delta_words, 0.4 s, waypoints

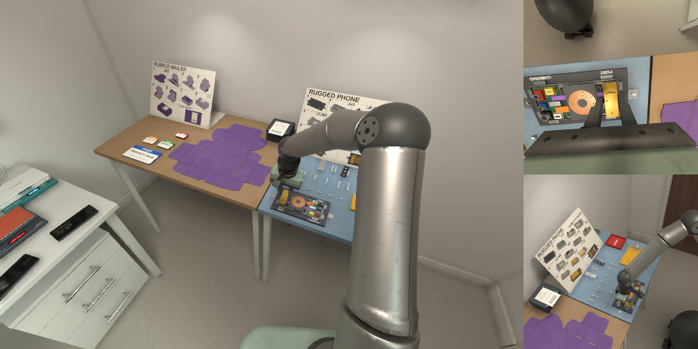R 89 650 548, 0 100 1, -92 0 40, 28. Base. Camera 691, 0 70 71, 100 0 0

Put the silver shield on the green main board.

R right 25 up 16 away 26 cw 25 open 6
